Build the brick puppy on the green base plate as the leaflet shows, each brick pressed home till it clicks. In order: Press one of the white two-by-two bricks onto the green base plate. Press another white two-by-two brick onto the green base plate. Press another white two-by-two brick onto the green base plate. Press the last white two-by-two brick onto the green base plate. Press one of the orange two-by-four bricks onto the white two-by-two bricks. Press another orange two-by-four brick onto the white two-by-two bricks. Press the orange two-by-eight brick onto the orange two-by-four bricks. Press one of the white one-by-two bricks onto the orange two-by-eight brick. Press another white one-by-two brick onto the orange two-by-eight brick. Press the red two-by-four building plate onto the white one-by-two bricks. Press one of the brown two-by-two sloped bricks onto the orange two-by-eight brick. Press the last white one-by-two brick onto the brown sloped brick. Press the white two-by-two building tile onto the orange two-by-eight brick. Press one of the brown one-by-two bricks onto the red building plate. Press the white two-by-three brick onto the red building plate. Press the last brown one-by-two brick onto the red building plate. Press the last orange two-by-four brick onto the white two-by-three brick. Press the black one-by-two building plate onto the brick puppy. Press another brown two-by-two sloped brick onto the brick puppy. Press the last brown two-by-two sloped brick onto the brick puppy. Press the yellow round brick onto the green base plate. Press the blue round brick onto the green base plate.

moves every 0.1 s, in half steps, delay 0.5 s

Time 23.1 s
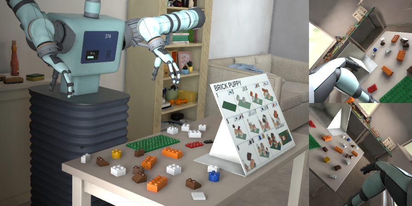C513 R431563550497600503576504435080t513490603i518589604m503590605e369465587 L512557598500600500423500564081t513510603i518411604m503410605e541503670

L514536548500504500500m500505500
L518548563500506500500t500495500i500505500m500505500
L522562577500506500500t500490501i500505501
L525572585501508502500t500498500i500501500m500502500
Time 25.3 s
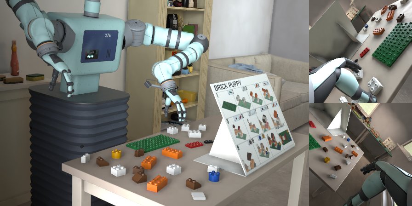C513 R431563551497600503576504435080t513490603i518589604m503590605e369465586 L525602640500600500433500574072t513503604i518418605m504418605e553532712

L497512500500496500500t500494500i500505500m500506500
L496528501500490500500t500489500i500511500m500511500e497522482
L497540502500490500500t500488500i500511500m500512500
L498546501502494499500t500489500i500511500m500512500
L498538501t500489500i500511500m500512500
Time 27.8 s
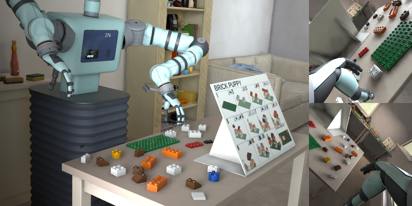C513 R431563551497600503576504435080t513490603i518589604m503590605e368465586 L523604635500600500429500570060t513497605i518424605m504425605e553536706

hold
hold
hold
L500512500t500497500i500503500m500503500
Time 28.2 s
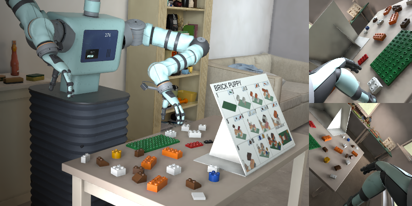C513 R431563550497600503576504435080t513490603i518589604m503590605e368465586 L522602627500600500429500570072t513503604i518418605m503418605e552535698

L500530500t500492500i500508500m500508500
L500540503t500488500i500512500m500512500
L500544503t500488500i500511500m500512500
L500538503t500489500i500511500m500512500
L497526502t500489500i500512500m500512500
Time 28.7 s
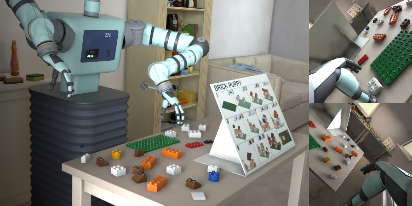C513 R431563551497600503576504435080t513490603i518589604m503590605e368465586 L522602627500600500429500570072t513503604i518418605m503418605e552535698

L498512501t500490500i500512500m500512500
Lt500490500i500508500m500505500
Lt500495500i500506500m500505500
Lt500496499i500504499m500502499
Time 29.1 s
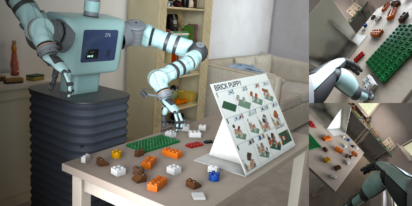C513 R431563551497600503576504435080t513490603i518589604m503590605e368465586 L522610627500600500428500570051t513493605i518429605m504429605e551541697

Lt501485496i499511497m500506498
Lt503474491i499517494m500509496
Lt503471489i499518493m500509496
Lt503470489i500520493m500511496
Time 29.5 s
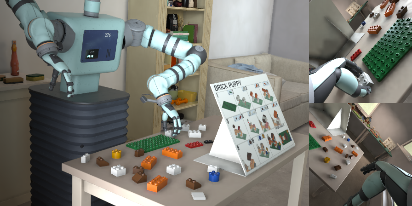C513 R431563551497600503576504435080t513490603i518589604m503590605e368465586 L522614627500600500429500570029t513483605i518441606m504441606e550544698

L498494501
L500482500e504484495
L502466496
L506450488
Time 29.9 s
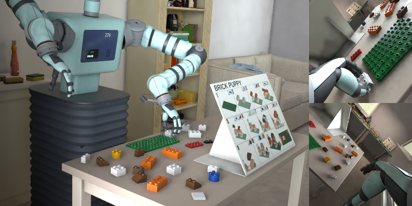C513 R431563551497600503576504435080t513490603i518589604m503590605e368465586 L522614627500600500429500570026t513481604i517443605m503442605e550544698

L510442476501500502500
L506456452501498502500
L501480436500496500500
L492512447
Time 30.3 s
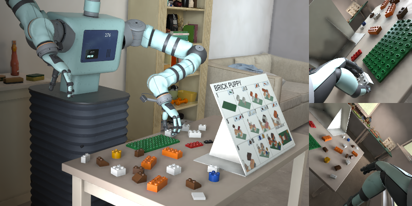C513 R431563551497600503576504435080t513490603i518589604m503590605e368465586 L522613627500600500429501570026t513481604i519443605m503442605e550542697

L487534470e485524464
L489534491
L493524500
L498512504
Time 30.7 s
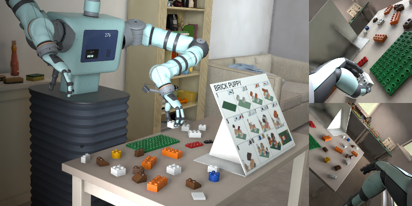C513 R431563551497600503576504435080t513490603i518589604m503590605e368465586 L524603620500600500428500569026t513481604i519443605m503442605e551536693

L500502503
hold
hold
hold
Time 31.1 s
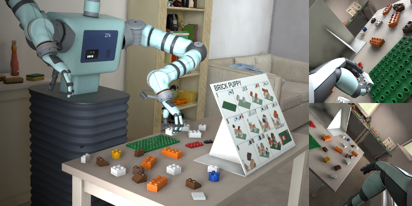C513 R431563550497600503576504435080t513490603i518589604m503590605e369465586 L522608612500600501427499569026t513481604i519443605m503442605e548540685

L501498502498498501500
L501498502498494501500
L501500502498494501500
L501502502
L500504500500498500500
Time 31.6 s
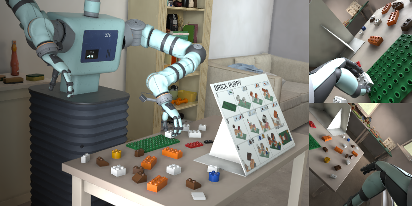C513 R431563550497600503576504435080t513490603i518589604m503590605e369465586 L521610612500600500427500569026t513481604i519443605m503442605e547541685

L498506501
L500506503
L500506503
L500510503
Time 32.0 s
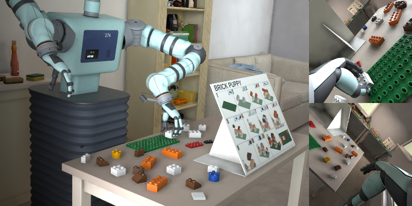C513 R431563551497600503576504435080t513490603i518589604m503590605e369465586 L522611612499600499425500566026t513481604i519443605m503442605e547542685

L500514503
L501516504
L501520504
L500524503
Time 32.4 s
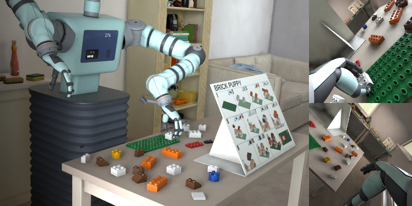C513 R431563551497600503576504435080t513490603i518589604m503590605e368465586 L522612612499600499425500566026t513481604i519443605m503442605e547543684

L501498502
hold
L501502502
hold
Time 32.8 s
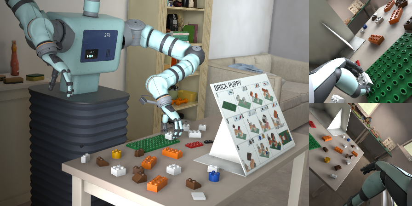C513 R431563551497600503576504435080t513490603i518589604m503590605e369465586 L522612612499600499425500566025t512481604i519443605m503442605e546544684

hold
hold
L501500504t504468488i498521492m501512496
L500502503t504467487
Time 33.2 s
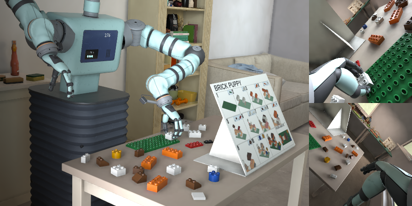C513 R431563550497600503576504435080t513490603i518589604m503590605e369465586 L522613611499600500425499566026t512482604i519444605m503443605e547544684

L500506503i498522492
L500510503
L500512503
L500514503
L498518501t504468488i495519492
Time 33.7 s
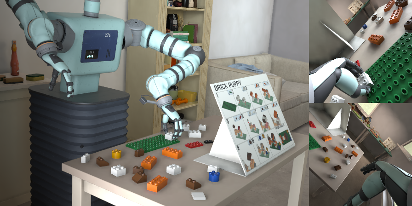C513 R431563550497600503576504435080t513490603i518589604m503590605e369465586 L522612611499600499425500566026t512481604i519444605m503443605e547544685

L497522502t503470489i496519493m500511497
L498524504
L501526504
hold
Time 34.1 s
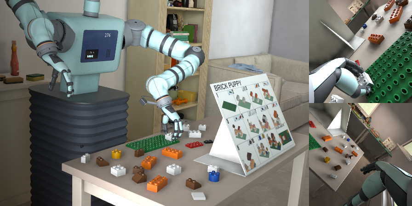C513 R431563551497600503576504435080t513490603i518589604m503590605e369465586 L522613612499600499424500566025t512482604i521444605m504443605e546544685

L501500502t504468488i497520492m500511496
hold
hold
L498500504
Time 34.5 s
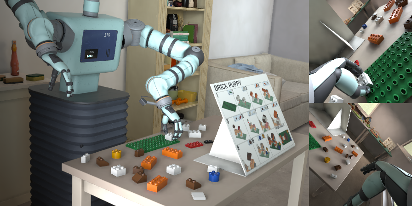C513 R431563551497600503576504435080t513490603i518589604m503590605e369465586 L522613611499600499425500566025t511482604i519444605m504443605e546545684

R498496504
hold
Lt503475492i500515495m500508497
L498498504t501491499i500505499m500503500
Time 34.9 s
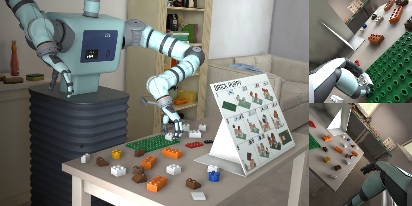C513 R431563550497600503576504435080t513490603i518589604m503590605e369465586 L522613611498600500425499566025t511482604i518445605m504444605e546545684

L500496503t500501500i500499500m500499500
L500496503t500501500m500499500
L500494503t500501500i500498500m500498500
L500480503t500501500i500498500m500498500
L501462504500502500500t500504500i500494500m500494500
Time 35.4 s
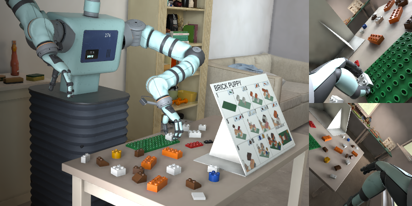C513 R431563550497600503576504435080t513490603i518589604m503590605e369465586 L522613611499600499425500566026t511482604i517444605m504443605e546545684

L502446510500512500500t501508500i500489500m500489500
L507432520500524500500t501512500i500484500m500485500
L516432540500538500500t501515500i500482500m500482500
L524438559500552500500t501512500i500486500e528430595
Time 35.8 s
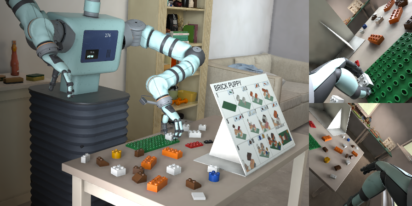C513 R431563550497600503576504435080t513490603i518589604m503590605e369465586 L522612611499600499425500566031t511485604i517442605m504441605e546544685

L529454573500560500500
L532468580500562500500m500497500
L534486586501562502500
L532502587503560500500
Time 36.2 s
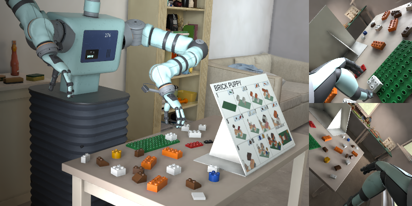C513 R431563550497600503576504435080t513490603i518589604m503590605e368465586 L523600614499600500434500575052t512494604i517429605m504429605e550537689

L532514580500554500500
L528524571500546500500
L523530557500536500500
L518532543500526500500
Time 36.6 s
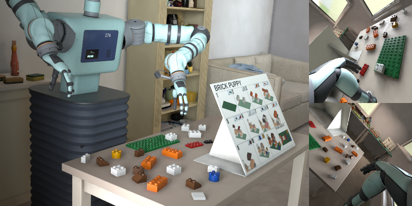C513 R431563551497600503576504435080t513490603i518589604m503590605e368465586 L530591630500600500474500597072t513503604i518419605m504419605e554523713

L513528530500516500500e500494500
L508522519500510500500
L501512509
hold
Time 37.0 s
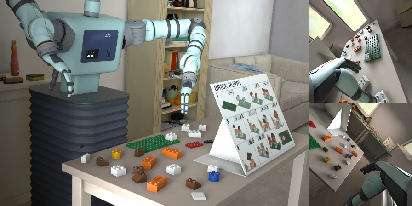C513 R431563551497600503576504435080t513490603i518589604m503590605e368465586 L536595647500600500512500599073t513504604i517418605m504418606e550514731

hold
hold
hold
hold
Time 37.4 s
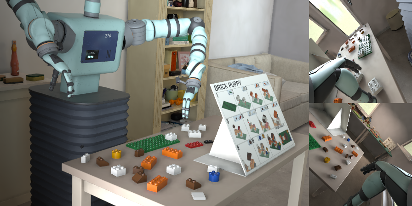C513 R431563551497600503576504435080t513490603i518589604m503590605e369465587 L539602653499600500523501597073t513504604i517418605m504418606e549513732

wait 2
L496512501500502500500t500494500i500505500m500505500
L494528499502502499500t500488500i500511500m500511500
L497540500t500488500i500511500m500512500
L498546501t500488500i500511500m500512500
L498536501t500489500i500511500m500512500
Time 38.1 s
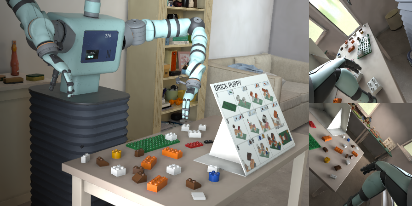C513 R431563551497600503576504435080t513490603i518589604m503590605e369465587 L539602653500600500523500597073t513504604i517418605m504418606e550513732

L498524501t500489500i500512500m500512500
L498512501t500490500i500512500m500512500
L498502501t500491500i500506500m500506500
Lt500501500i500502500m500501500
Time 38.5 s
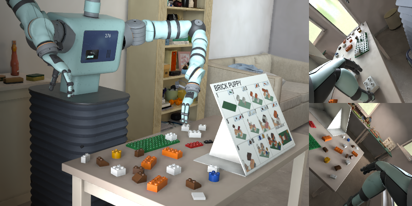C513 R431563551497600503576504435080t513490603i518589604m503590605e369465587 L538608653500600501524499597055t513494605i517427606m504427606e551516730

Lt501490498i500507498m500503498
Lt502479493i500514495m500508496
Lt503471489i500519493m500510495
Lt503472490m500509497
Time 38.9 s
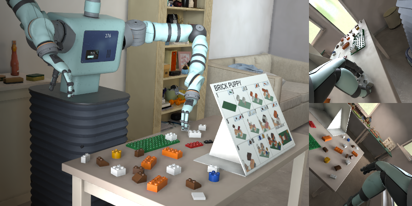C513 R431563551497600503576504435080t513490603i518589604m503590605e369465587 L538614652500600500524500597029t513483605i517441606m504442606e551521728

Lt503471490i499519494m500511497
L497494500
L496480498500504500500
L491466491500508500500
